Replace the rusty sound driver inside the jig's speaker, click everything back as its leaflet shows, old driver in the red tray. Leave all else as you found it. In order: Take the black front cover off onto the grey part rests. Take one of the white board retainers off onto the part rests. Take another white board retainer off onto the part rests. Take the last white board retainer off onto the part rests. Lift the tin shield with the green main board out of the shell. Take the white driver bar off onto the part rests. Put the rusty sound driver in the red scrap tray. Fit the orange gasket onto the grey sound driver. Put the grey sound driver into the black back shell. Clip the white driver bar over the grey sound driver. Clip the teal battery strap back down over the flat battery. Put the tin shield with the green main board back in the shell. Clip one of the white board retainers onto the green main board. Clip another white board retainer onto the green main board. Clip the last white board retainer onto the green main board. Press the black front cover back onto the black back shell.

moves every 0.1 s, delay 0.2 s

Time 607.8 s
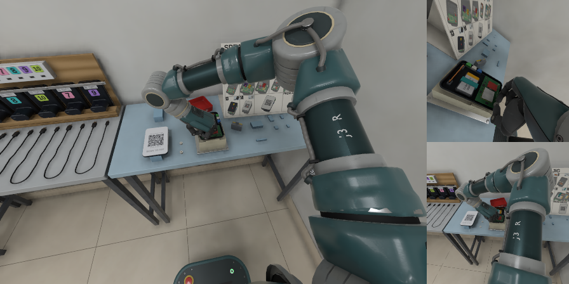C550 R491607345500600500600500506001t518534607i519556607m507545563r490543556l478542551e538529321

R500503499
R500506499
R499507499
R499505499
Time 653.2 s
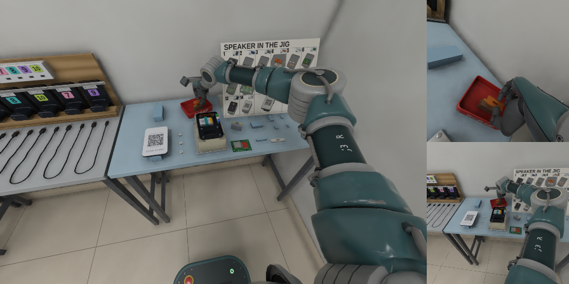C550 R484614404499600502454498589004t518532607i518559608m506543567r490540560l479540554e553551324

hold
hold
R501482495m500501498r500501499l500501499
R504466491500501500500
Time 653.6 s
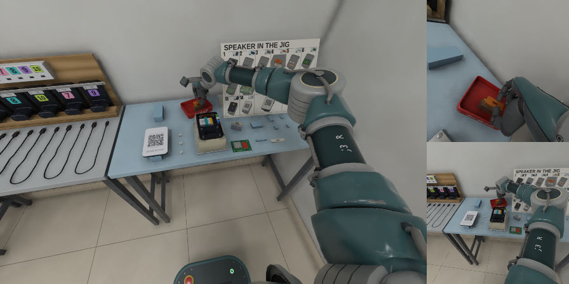C550 R484615404499600502453498589005t518532607i519559609m506544564r490541557l478541552e553552324

R509464483500507500500
R514479476500513500500t500508496r500501499
R518491468500518500500e524480491
R521497463500519500500e526482489
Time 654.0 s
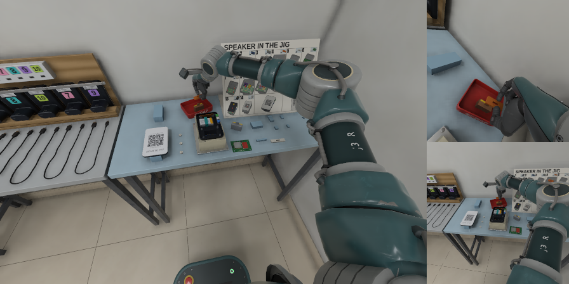C550 R486605401499600502456498590005t518532607i519559609m506545562r490542557l478542551e558546322

R523499461499520499500
R524500463499520499500
R525500467499521500500
R527501470499521500500
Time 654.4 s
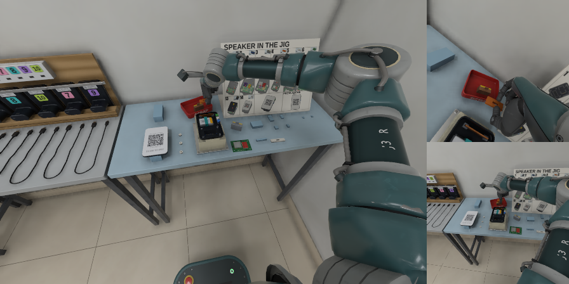C550 R494603388499600502481498598005t518532607i519559609m506545562r490543556l478542551e568539318

R533500473499520500500e520495489
R538500477499520499500e523495487
R543499483499520499500e523499487
R544501489499520499500e521502488
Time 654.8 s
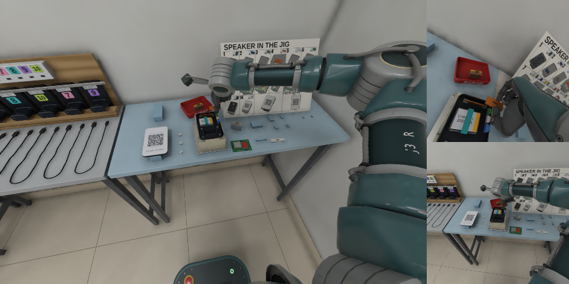C550 R505603376499600502509498600005t518532607i519559609m506545562r490543556l478542551e577537314

R538505494499517499500e517503490
R529509496500513500500e512504493
R516513497500507500500
R506514498
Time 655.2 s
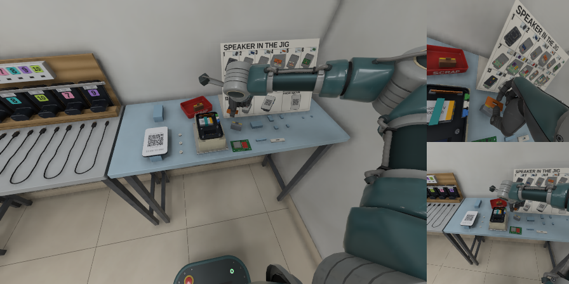C550 R522603371500600502535498594005t518532607i519559609m506545562r490543556l478542551e585537309

R500510499
R499504499499500499500
hold
hold
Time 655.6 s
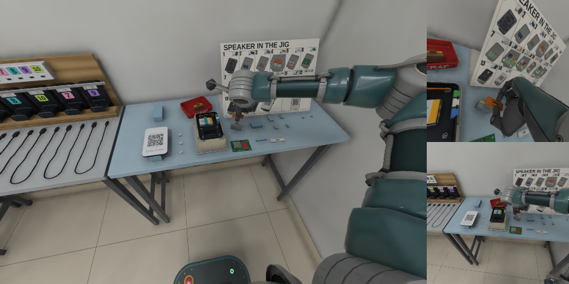C550 R526608371500600502540498591005t518532607i519559609m506545562r490543556l478542551e587539308

hold
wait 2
R500509501501503500500
R501518502501505500500
R501521502
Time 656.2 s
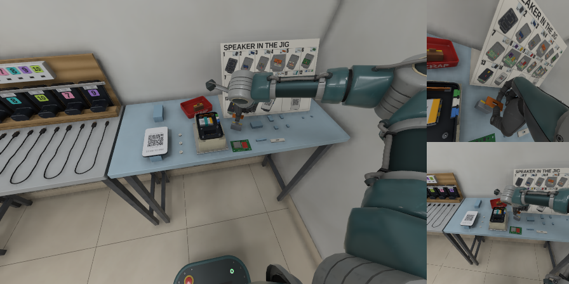C550 R526609371501600501541499591005t518532607i519559609m506545562r490543556l478542551e587539308

R500515501
R499509500
R499506499
Rt501508496i501490494
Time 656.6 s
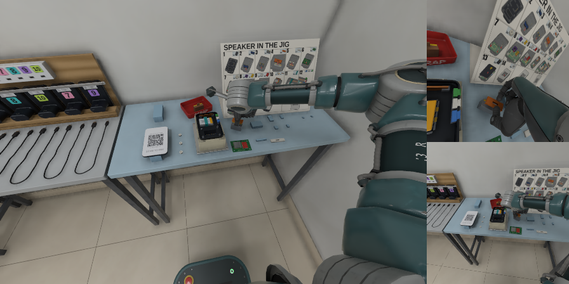C550 R527616372501600502544498590005t518532607i519559609m506545562r490543556l478542551e585542310

hold
hold
R500494498
R500485498
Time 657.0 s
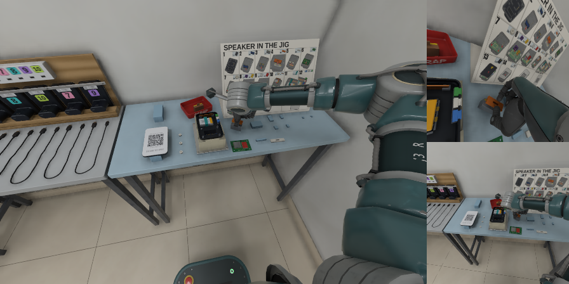C550 R526617372501600502544498590005t518532607i518559609m506545562r490543556l478542551e585543311

R499478499e501489497
R499479498e501489497
R499486498
hold
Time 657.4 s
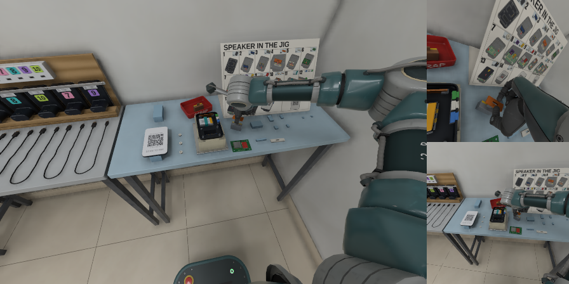C550 R526611372501600502544498590005t518532607i518559609m506545562r490543556l478542551e586541310

hold
hold
hold
R499499499
hold
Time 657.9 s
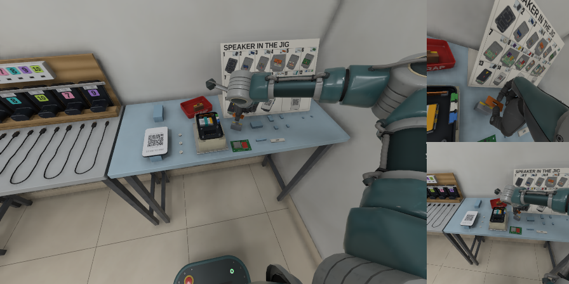C550 R527609372501600502544498590005t518532607i518559609m506545562r490543556l478542551e586539309

hold
R499509499500497500500
R499518500500494500500
R499520500500495500500
R499514500
R498508499
R499505498
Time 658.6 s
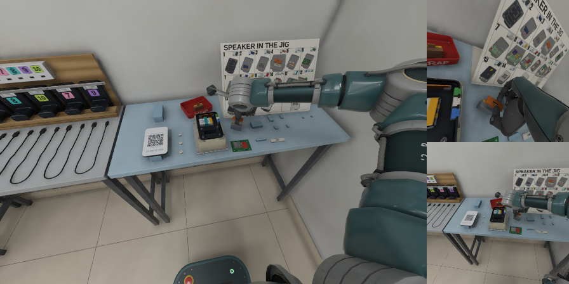C550 R526614372501600501539498592005t518532607i518559609m506545562r490543556l478542551e586542309

R499502499
hold
hold
hold
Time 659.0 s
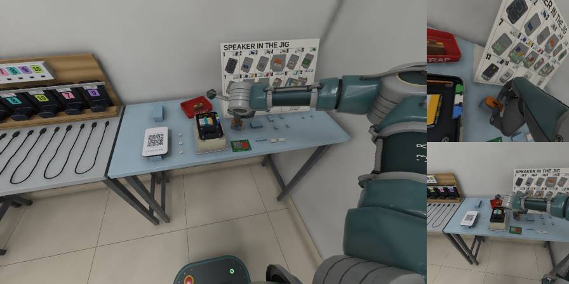C550 R526617372500600502539498592005t518532607i518559609m506545562r490543556l478542551e586543310

R499502499
R499504499
R500505499
R500504499
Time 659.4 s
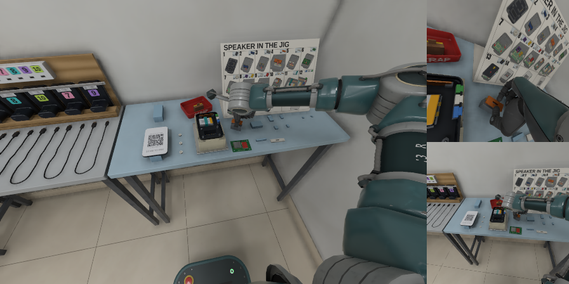C550 R526617372500600502539498592005t518532607i518559609m506545562r490543556l478542551e586543310

hold
R499501498
hold
hold
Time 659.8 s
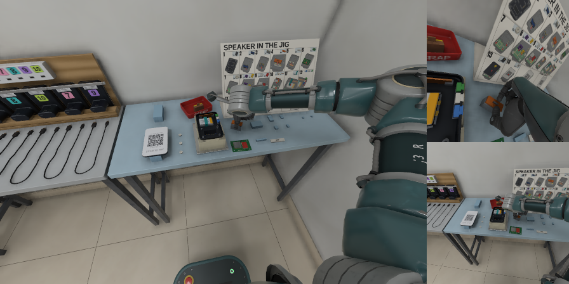C550 R526619372500600502539498592005t518532607i518559609m506545562r490543556l478542551e586544310

hold
Rt500504498i501495497
Rt499500500i500499500
Rt500499500i500501500
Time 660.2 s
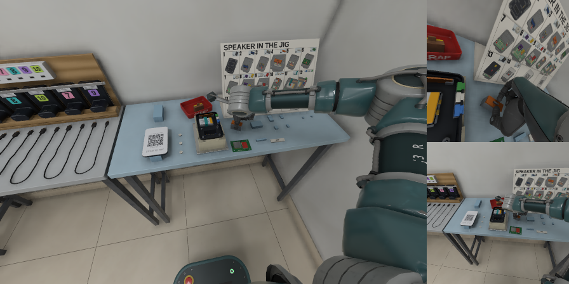C550 R526619372500600502539498592005t518532607i518559609m506545562r490543556l478542551e586544310

Rt500498500i500502500
Rt501497500i500503500
Rt500494501i499507500m500499503r500499502l500499502
Rt499497499m500498507r500499504l501498503
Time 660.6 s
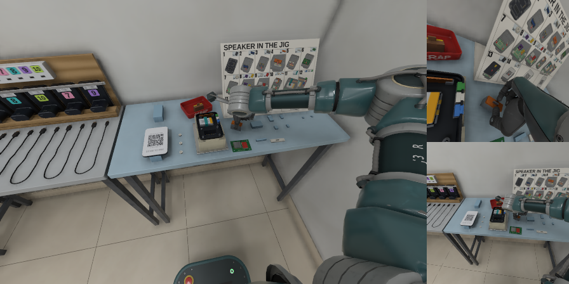C550 R526619372500600502539498592007t518530607i518560608m506545562r490543556l478542551e586544310

Rt499499499i499504499m500498508r500497505l501498506
Rm500499507r500499506l500499504
Rm500501505l500500503
R499496499t500505500i501495500m500501504r500500505l500499503
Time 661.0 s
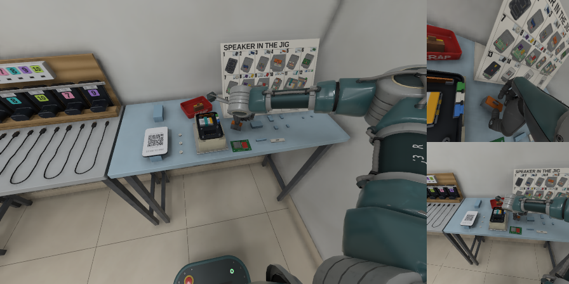C550 R526619372500600502539498592013t518527607i517566608m506543570r490540560l479540556e586544310

R498490499501503500500e496492501
R497482499501506500500e496491501
R496476498501508499500t500502500i500496500e493488502
R497481498501508499500e495493502
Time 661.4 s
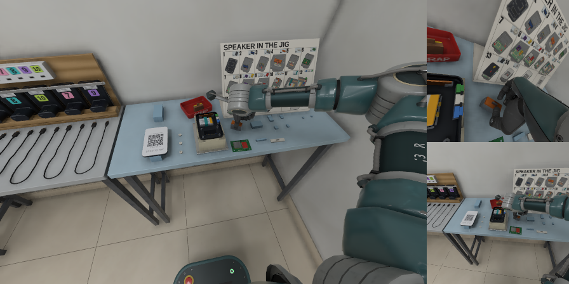C550 R526617372500600502542498591007t518531607i518562608m506544574r490540566l478539559e586543310

R497494499t500502500e495498503
R498505499500502500500t500503500
Rt500501499i500497499r500500499
Rt501506496i502492496m500500497r500500498l501501498
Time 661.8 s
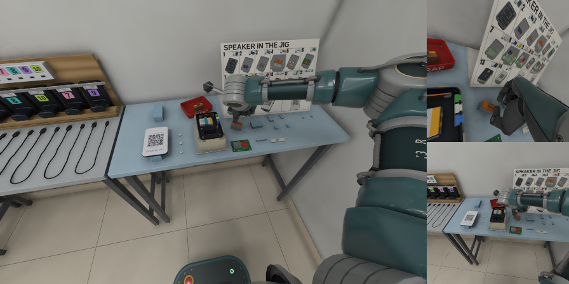C550 R525612372501600503549496587003t517533607i518559608m506544574r490540566l478539559e583540311

Rt500499499i500499499m499500500r499500500l501500500
Rt501505498i501496498m500500499r500500499l500500499
Rt500498502i499504502m500500502r500500501l500500501
hold
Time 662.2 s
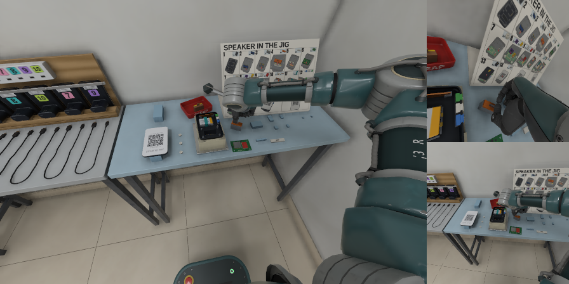C550 R525613372501600503549497587000t518536605i519555606m506544573r490540565l479539559e583541311

hold
R500507499500502500500
R500515499500503500500
R500517499
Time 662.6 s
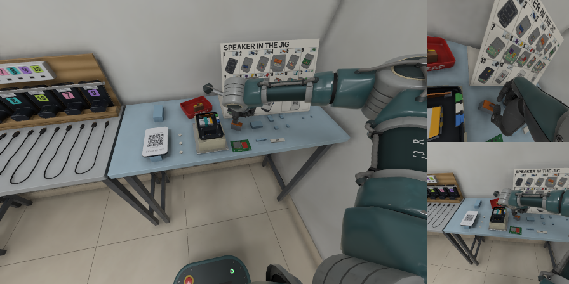C550 R525613372501600503549497587000t518535606i519558607m506544574r490540566l479539559e583541311

R499512499500501499500
R499505499
hold
hold
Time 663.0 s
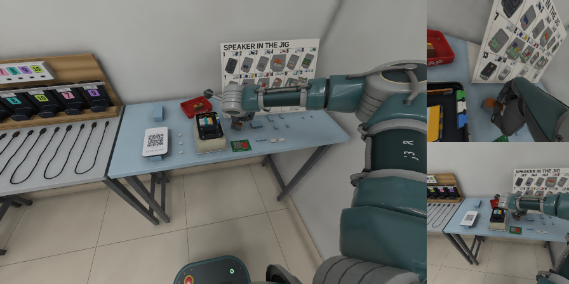C550 R525619372502600503552497585001t518535606i519558607m506544574r490540566l479539559e582544312

Rt500503500i500498500
Rt499505500i500496500
Ri500496500
Rt500504500i501495500
R499498499t500503500
R499491499t501501499i501498499
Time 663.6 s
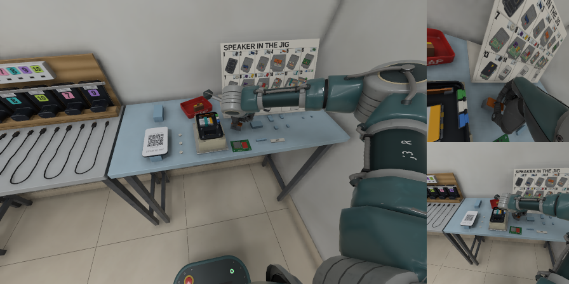C550 R525619372502600503552496585000t517539606i519555608m506544574r490540566l479539559e582544313

R499483499t501506496i501494496m500500497r500501498l500500498
R500473499t502510493i502490493r500500497e504487495
R500469498t502511492i502490493m500500497l501500497e503485495
R499477498t502513492i502489493m500500497r500500497
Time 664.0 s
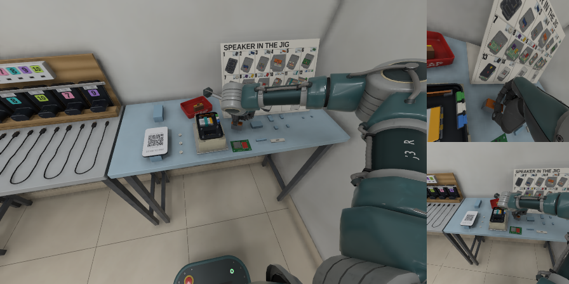C550 R525616372502600503552496585000t518540606i519554608m506544574r490540566l479539559e582543312

Rm500500497r500500497l501501498
Rm500500497r500500497l501500498
Rm500500497r500500497l500500498
Ri501490494m500500497r500500497l500500498
